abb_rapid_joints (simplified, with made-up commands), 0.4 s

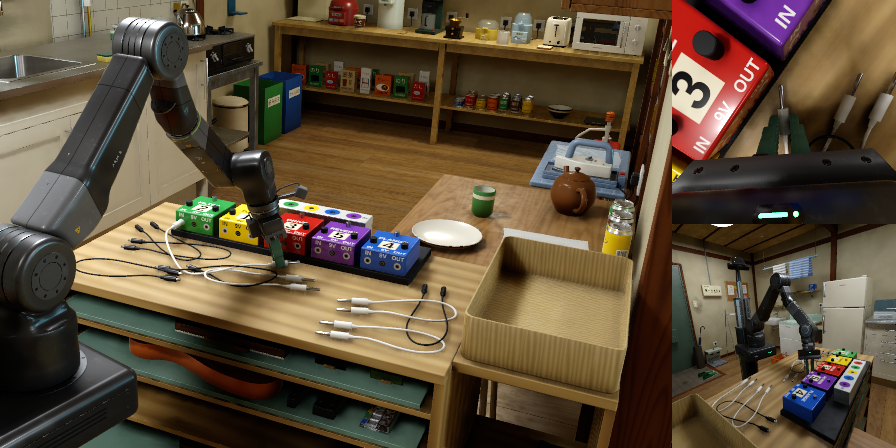R joints -8 54 80 -18 37 58, 669 -17 17, 21 -16 -97, -59 -81 1, 13. Torso joints 449. Base. Camera -536 -970 720, 77 52 -37, 57 -82 5
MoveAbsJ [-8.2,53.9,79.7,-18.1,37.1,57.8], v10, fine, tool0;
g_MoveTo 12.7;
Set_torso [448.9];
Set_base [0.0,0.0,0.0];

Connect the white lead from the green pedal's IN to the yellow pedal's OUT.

MoveAbsJ [-8.8,49.5,80.6,-14.8,38.5,46.7], v100, fine, tool0;
g_MoveTo 0.0;
